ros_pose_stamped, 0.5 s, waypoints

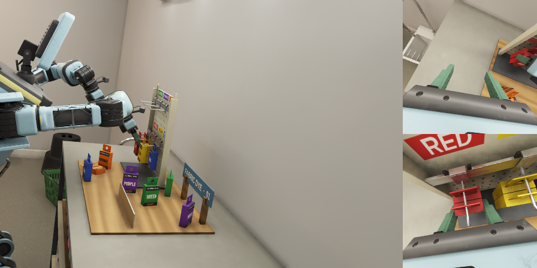R 631 -4 981, 57 -7 -82, -12 -99 0, 55. L 516 214 1069, 57 3 -82, 5 -100 0, 72. Base. Camera -9 -1672 1420, 49 85 -19, 87 -46 17
right_pose: {position: {x: 0.6310, y: -0.0045, z: 0.9813}, orientation: {x: 0.951, y: -0.059, z: 0.302, w: 0.018}}
right_gripper: {position: 0.0549}
left_pose: {position: {x: 0.5156, y: 0.2139, z: 1.0694}, orientation: {x: -0.954, y: -0.022, z: -0.299, w: 0.008}}
left_gripper: {position: 0.0719}
base: {forward: 0.0000, left: 0.0000, turn_left: 0.000}

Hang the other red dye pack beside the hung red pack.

right_pose: {position: {x: 0.6309, y: -0.0045, z: 0.9816}, orientation: {x: 0.951, y: -0.060, z: 0.303, w: 0.018}}
right_gripper: {position: 0.0680}
left_pose: {position: {x: 0.5158, y: 0.2141, z: 1.0694}, orientation: {x: -0.954, y: -0.022, z: -0.299, w: 0.008}}
base: {forward: -0.0001, left: 0.0000, turn_left: 0.000}
